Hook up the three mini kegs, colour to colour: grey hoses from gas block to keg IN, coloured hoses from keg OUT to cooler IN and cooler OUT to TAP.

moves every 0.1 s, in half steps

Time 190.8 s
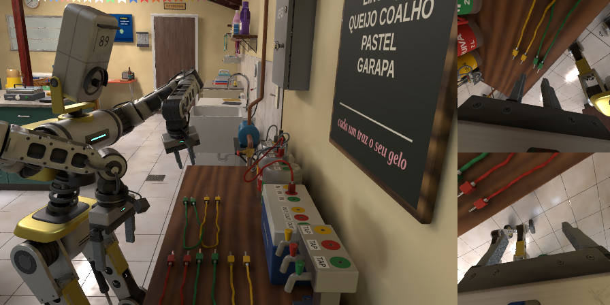C516 R436615428500600500473500404110e375535397 L465595530512591539405522478032e464531579

L478522522520520523500e504504480
L490534516520520523500e508512476
L501540511520520522500e506508468
L508542507519520520500e510514466
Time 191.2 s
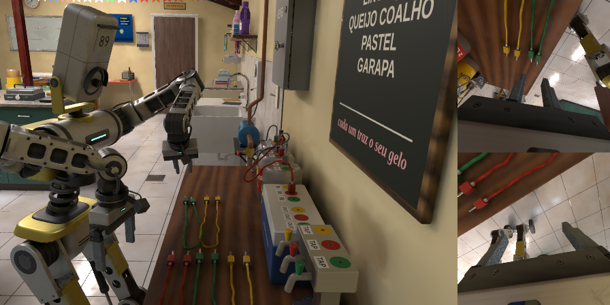C516 R436615428500600500473500404110e375535397 L463603533504586552400507495032e465532574

L511538504515516517500e513522471
L510528502510510511500
L505516502505506506500
L503506501
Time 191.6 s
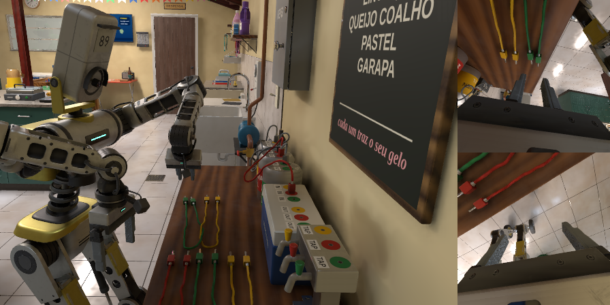C516 R436615427500600500473500404110e376535397 L465608534501582557400499503032e467536569

hold
hold
hold
B500500506
B500500521
